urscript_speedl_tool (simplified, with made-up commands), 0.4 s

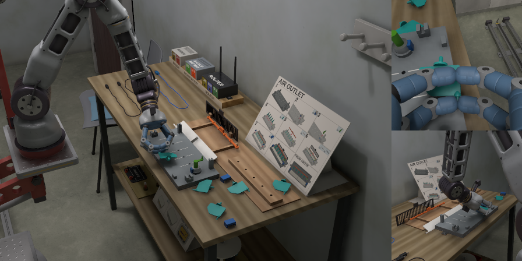R -133 919 1363, 23 63 -74, -96 4 -27, 0, tips 18 -7 130, 18 6 130, -18 8 131, -18 -7 131. Base. Camera 980, -1 52 85, 100 1 0

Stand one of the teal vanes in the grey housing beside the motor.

speedl(in_tool([0.026, -0.038, -0.010, -0.05, 0.02, 1.13]), a=5)
rq_move(255)
set_thumb([0.000, 0.000, 0.000])
set_index([0.000, 0.000, 0.000])
set_middle([0.000, 0.000, 0.000])
set_ring([0.000, 0.000, 0.000])
set_base([0.000, 0.000, 0.000])
